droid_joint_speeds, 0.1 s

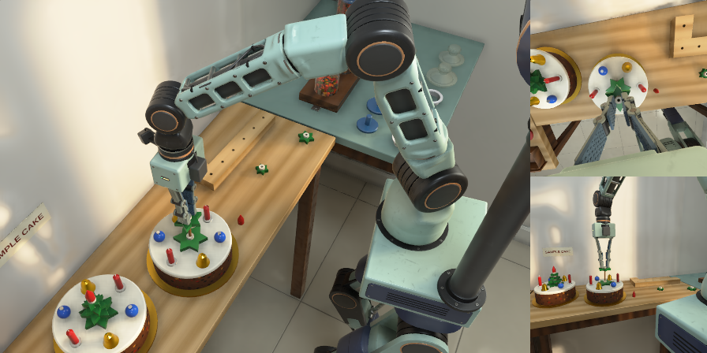R joints -34 21 -20 103 9 57 15, 477 144 168, 1 1 -100, -8 -100 -1, 15. Torso joints 390. Camera 130 708 1018, 20 -63 -75, -95 -31 1

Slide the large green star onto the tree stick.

[0.00, 0.00, 0.00, 0.00, 0.00, 0.00, 0.00, 0.91, 0.000]
